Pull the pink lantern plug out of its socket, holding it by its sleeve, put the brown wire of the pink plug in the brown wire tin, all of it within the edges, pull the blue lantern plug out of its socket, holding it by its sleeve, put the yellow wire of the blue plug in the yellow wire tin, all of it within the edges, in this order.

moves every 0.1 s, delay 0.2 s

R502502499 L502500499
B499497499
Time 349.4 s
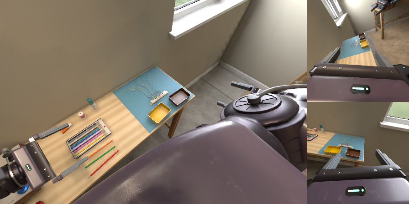C557 R580617338433532567564479574110e614523274 L440604281568530567554541427110e389554160

R502501499 B498489499
B496478499
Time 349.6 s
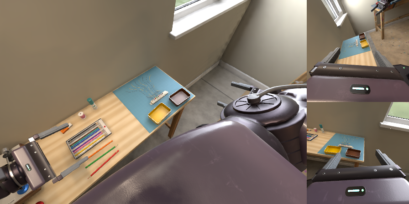C557 R580617338433532567564479574110e614523274 L441605281568529567554541427110e390554160

L505500500 B494467499
B493457499
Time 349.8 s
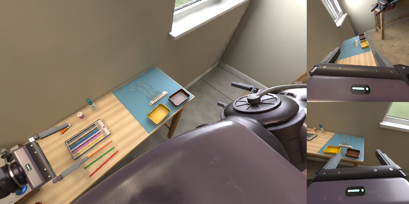C557 R581617339433532567564478574110e616524275 L441605281568529567554541427110e392554161

B492450499
B491446499
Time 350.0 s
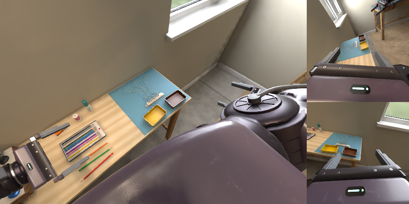C556 R581617340433532567564479574110e616524276 L442605282568529567554541427110e391555163

B492444500
B493443501
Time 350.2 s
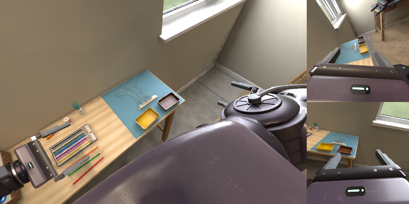C556 R581617340433532567564479574110e615525277 L441605282568530567554542427110e390556163

B493445501
B493449501
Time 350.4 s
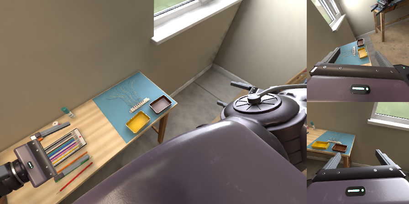C556 R579618341433531567564479574110e609524275 L439605283568530567554542427110e384557162

B493455501
B495463500
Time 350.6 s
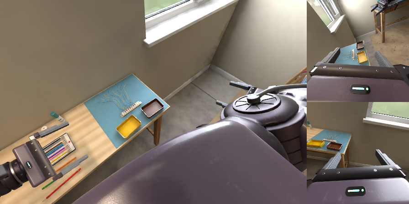C557 R577618340433532567564479574110e608524275 L438605282568530567554542427110e383557161

B497473499
B499483499
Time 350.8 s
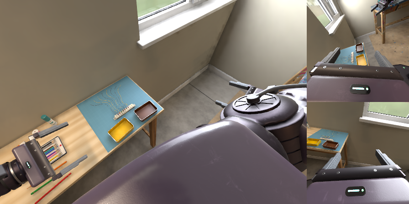C556 R577618341433532567564479574110e608524276 L437605283568530567554542427110e384557162

B500493500
hold
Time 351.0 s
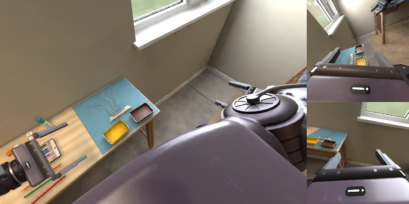C556 R577618341433532567564479574110e610524277 L437605283568530567554542427110e385557163

hold
hold
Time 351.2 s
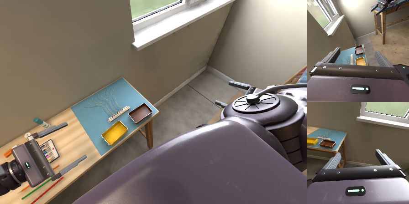C556 R577618340433532567564479574110e610523277 L437605283568530567554541427110e386557163

hold
hold
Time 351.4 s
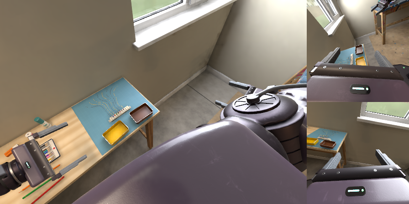C556 R578618341433532567564479574110e612524278 L438605283568530567554541427110e387557164

hold
hold
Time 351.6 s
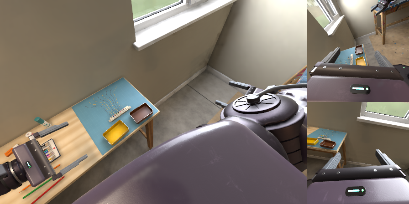C556 R578618341433532567564479574110e611524277 L438605283568530567554541427110e386557163

hold
L500505503499499500460
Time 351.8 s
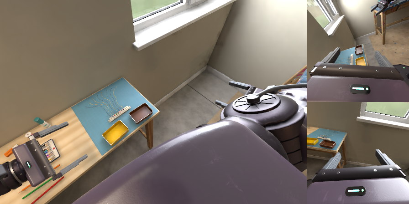C556 R578618341433532567564479574110e611524277 L438605283568530567554541427110e386557163

L502511510497497500460
L503519520494495499460
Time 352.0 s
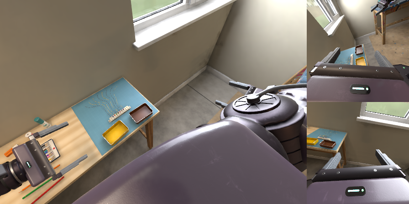C556 R578618341433532567564479574110e611524278 L438606285567531567555540427109e386559164

L505526528492493499460
L506531533490491499460
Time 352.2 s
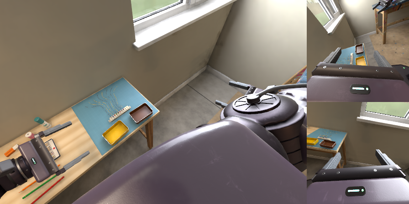C556 R578618341433532567564479574110e611524278 L439611290565534568558536427081e386566167

L506533535489491499460
L506533536489491499460
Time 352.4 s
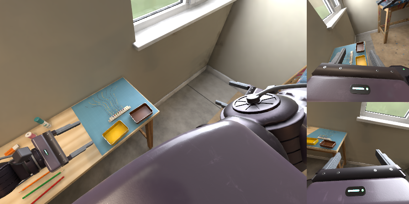C556 R578618341433532567564479574110e611524277 L440616296561537570562531428070e386577173

L506534536489490499460
L505534535489490499465
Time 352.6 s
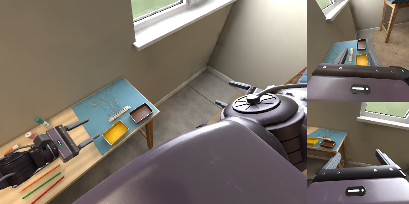C556 R578618341433532567564479574110e611524277 L442626306556544570569523431041e388587181

L505533535489491499500
L505533535490491500500
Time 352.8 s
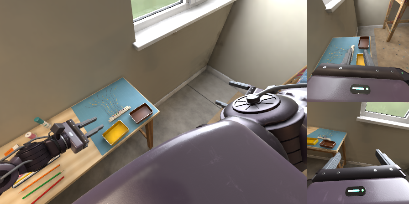C556 R578618341433532567564479574110e611524277 L443631312552548570573518434020e390594190

L505533535490490500500
L505532533490491499500
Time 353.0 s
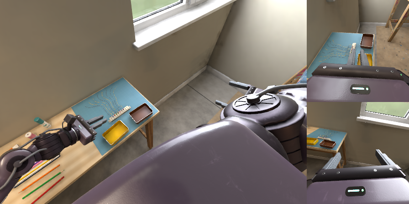C556 R578618341433532567564479574110e611524277 L444639320548553570577512437013e392599199

L504530530491492499500
L503524524493493499500
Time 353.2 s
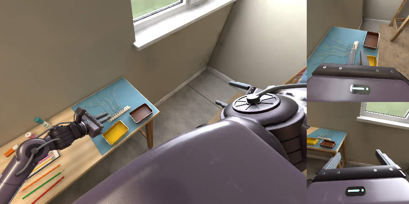C556 R578618341433532567564479574110e611524277 L446646328544558568581507442013e396603208

L502517517495495500500
L501511510496496500500
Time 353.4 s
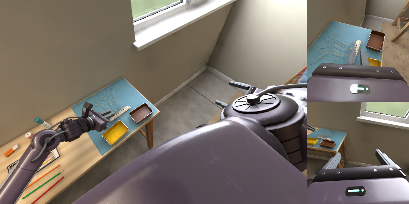C557 R578618340433532567564479574110e611524277 L446652335540563567585502447013e399605214

L501507506497497500500
L500505504
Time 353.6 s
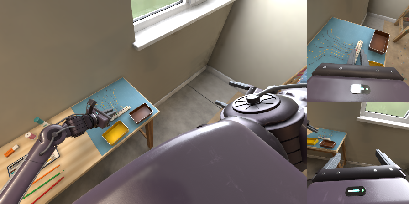C556 R578618340433532567564479574110e611524277 L447654337539564566586501448013e400606218

L500503503
L500502501
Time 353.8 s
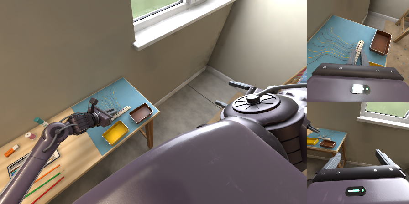C556 R578618340433532567564479574110e611524277 L447655338538565566586500449013e401606220

hold
hold
